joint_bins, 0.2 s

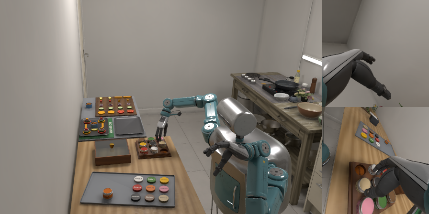R joints 79 130 -84 92 142 -70 -84, 213 -611 94, 0 -1 -100, 82 57 0, 60, tips 15 9 124, 24 84 125, 6 84 126. L joints 94 36 -16 144 23 -115 38, 455 260 468, 88 9 -46, -45 -8 -89, 96, tips 15 12 123, 21 -106 124, 4 -106 125. Torso joints 217. Base. Camera 1036 1013 1059, -41 -83 -38, -90 44 3

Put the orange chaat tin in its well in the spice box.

119 124 148 145 125 137 153 159 128 128 128 128 128 128 128 128 128 128 128 128 128 128 128 128 255 128 128 128 128 128 128 128 128 128 128 128 128 128
